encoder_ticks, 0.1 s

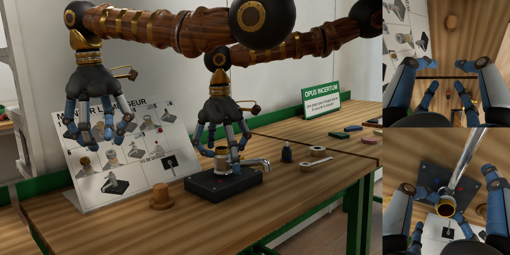R joints 13 11 -60 79 10 -84 -15, 494 55 101, 1 1 -100, 50 87 1, 46, tips 0 -33 163, 116 0 177, 0 32 163, -116 0 177. L joints 13 9 4 92 -1 -101 23, 589 387 219, 0 0 -100, -77 -64 0, 65, tips 0 43 179, 43 0 178, 0 -42 179, -43 0 179. Torso joints 721. Base. Camera -145 758 427, 71 -66 -24, -69 -72 -7
2200,2179,1366,2944,2159,1095,1877,46,0,-33,163,116,0,177,0,32,163,-116,0,177,2195,2155,2089,3093,2042,896,2311,65,0,43,179,43,0,178,0,-42,179,-43,0,179,721,0,0,2048

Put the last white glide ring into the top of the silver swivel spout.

2200,2179,1366,2942,2160,1096,1877,117,0,-79,182,111,0,179,0,82,182,-111,0,178,2195,2155,2089,3093,2042,896,2311,65,0,43,179,43,0,178,0,-43,179,-43,0,179,721,0,0,2048
